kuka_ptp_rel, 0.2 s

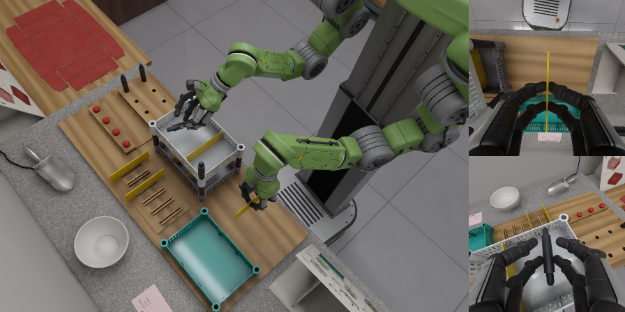R joints 1 -39 66 99 142 101 -109, 518 -235 211, 66 -12 -74, -25 -97 -6, 28, tips 18 -21 147, 18 22 147, -18 18 152, -18 -13 150. L joints -19 -17 81 54 64 -154 0, 481 68 177, 7 1 -100, -12 99 0, 0, tips 18 7 145, 18 -5 145, -18 -5 145, -18 7 146. Torso joints 838. Base. Camera 822 337 1184, -32 -36 -88, -82 57 6

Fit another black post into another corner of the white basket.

R: PTP_REL {A1 0.53, A2 1.47, A3 -0.11, A4 1.78, A5 0.36, A6 -0.46, A7 6.34}
R: GRIP(28.2)
